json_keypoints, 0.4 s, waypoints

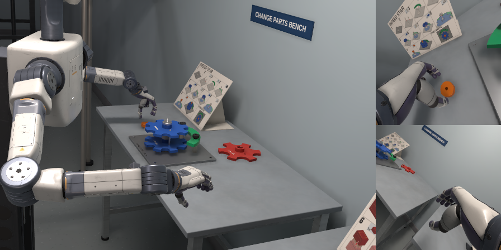R 559 -320 214, 31 40 -86, 53 68 50, 56, tips 15 11 125, 21 82 126, 4 82 125, -12 83 122, -27 85 109. L 297 712 75, 2 2 -100, -69 -73 -3, 64, tips 15 -7 125, 23 -86 125, 7 -86 125, -10 -40 66, -21 -39 59. Base. Camera 548 -1542 887, -2 94 -35, 100 5 8
{"right": {"points": [522.4, -367.8, 317.6, 539.3, -345.9, 194.8, 579.5, -294.2, 232.9], "thumb": [14.5, 11.4, 124.7], "index": [21.0, 81.9, 125.7], "middle": [4.1, 82.5, 125.4], "ring": [-12.4, 82.7, 121.7], "little": [-27.3, 84.6, 109.4]}, "left": {"points": [294.8, 709.5, 194.7, 268.6, 681.2, 73.5, 326.3, 742.2, 75.9], "thumb": [15.1, -7.1, 124.9], "index": [23.5, -86.0, 125.5], "middle": [6.5, -86.3, 125.2], "ring": [-9.9, -40.3, 65.8], "little": [-21.5, -39.2, 59.5]}, "base": [0.0, 0.0, 0.000]}

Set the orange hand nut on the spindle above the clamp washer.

{"right": {"points": [522.2, -368.2, 317.2, 539.0, -346.3, 194.4, 579.2, -294.6, 232.5], "thumb": [14.6, 11.2, 124.7], "index": [21.0, 82.1, 125.7], "ring": [-12.5, 82.6, 121.7], "little": [-27.4, 84.4, 108.8]}, "left": {"points": [296.5, 712.3, 145.1, 267.5, 683.3, 24.8, 324.9, 744.7, 25.5], "thumb": [15.2, -6.9, 124.9], "index": [24.2, -86.4, 125.5], "middle": [6.5, -86.4, 126.0], "ring": [-9.9, -40.3, 65.9], "little": [-21.2, -39.2, 59.5]}}
